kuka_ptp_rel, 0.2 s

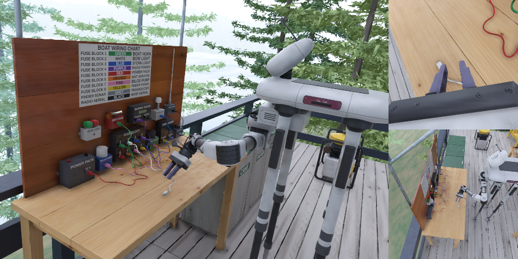R joints -93 94 104 140 139 98 -116, 581 273 76, 27 66 -70, 92 -38 0, 26. Torso joints 615. Base. Camera -112 1384 732, 44 -85 -30, -87 -49 11

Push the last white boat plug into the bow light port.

PTP_REL {A1 1.45, A2 2.30, A3 3.48, A4 0.11, A5 -1.98, A6 0.76, A7 -7.88}
SET_torso({t1 2.8})
